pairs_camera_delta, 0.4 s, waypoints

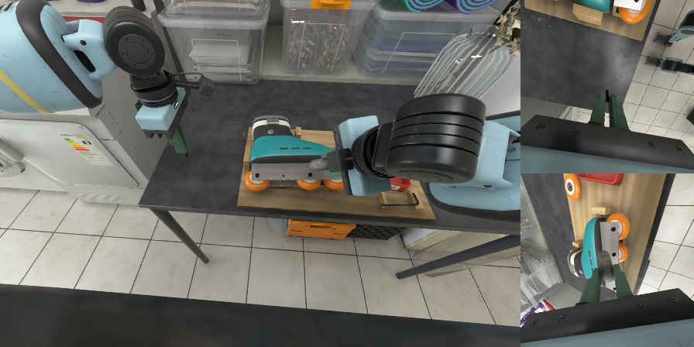R 140 -20 407, -14 5 99, 18 98 -3, 23. L -176 -64 456, 0 59 81, -7 81 -59, 9. Base. Camera 1207, 0 -58 -81

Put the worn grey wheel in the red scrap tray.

R: position x=+153 y=-36 z=+55 rotation rx=+5.9 ry=-17.7 rz=-21.0 grip=-6 | L: position x=+0 y=+0 z=+0 rotation rx=+0.0 ry=+0.0 rz=+0.0 grip=-9 | base forward=+0 left=+0 turn_left=+0.0
